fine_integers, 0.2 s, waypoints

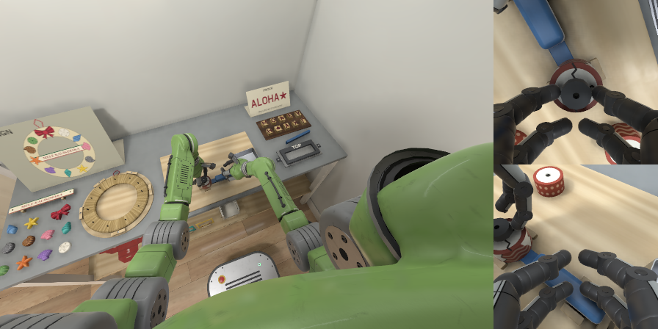R 545 -79 62, 55 47 -69, 65 -76 0, 6, tips 18 -11 147, 18 11 146, -18 11 146, -18 -11 146. L 538 51 63, 0 0 -100, -90 43 0, 30, tips 18 23 147, 18 -23 147, -18 -11 143, -18 11 143. Base. Camera 96 -23 824, 50 -17 -85, -33 -94 0
54517,-7852,6165,-24906,-9273,-10760,603,1842,-1137,14660,1842,1066,14622,-1842,1149,14629,-1842,-1078,14637,53785,5094,6262,16748,-26536,-39,3016,1822,2303,14722,1842,-2313,14708,-1842,-1079,14346,-1842,1077,14349,0,0,0

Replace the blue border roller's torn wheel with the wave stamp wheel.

54364,-7813,5699,-24919,-9288,-10692,619,1842,-1123,14657,1842,1100,14635,-1842,1276,14728,-1842,-1286,14852,54522,4464,6290,9436,-29955,-15,3819,1822,2691,14718,1842,-2687,14659,-1842,-2259,14553,-1842,2255,14560,4,-1,-2
